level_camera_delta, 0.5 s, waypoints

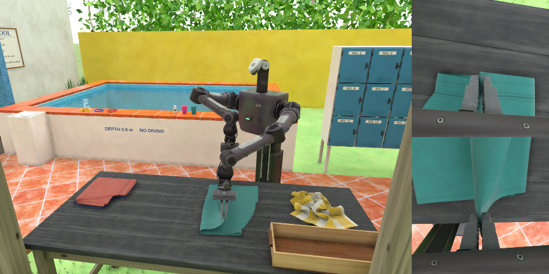R 141 716 1551, 0 100 0, -100 0 9, 4. L 82 804 1124, -5 84 -53, -100 0 9, 5. Base. Camera 898, 0 34 94, 100 1 0

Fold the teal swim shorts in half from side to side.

R499500500500500500502 L469501505500500500495 B484524500
